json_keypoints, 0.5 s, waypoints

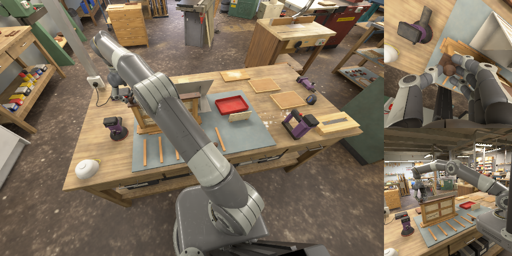R 681 370 301, 0 0 -100, 45 -90 0, 27, tips 0 -23 175, 30 16 176, 0 27 179, -30 15 176. Base. Head -11 53. Camera 12 143 847, 59 -11 -80, -19 -98 0
{"arm": {"points": [681.0, 369.9, 421.5, 670.6, 390.5, 301.4, 691.3, 348.8, 301.5], "thumb": [0.0, -22.9, 175.2], "index": [30.3, 16.1, 176.2], "middle": [0.0, 27.0, 179.0], "ring": [-30.3, 15.3, 175.7]}, "base": [0.0, 0.0, 0.000], "head": [-0.190, 0.930]}

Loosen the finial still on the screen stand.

{"arm": {"points": [680.8, 367.8, 421.7, 664.6, 368.5, 301.7, 696.0, 366.3, 301.6], "thumb": [0.0, -16.3, 173.4], "index": [30.3, 17.3, 176.4], "middle": [0.0, 15.0, 176.0], "ring": [-30.3, 17.3, 176.5]}, "base": [0.1, 0.0, 0.000]}
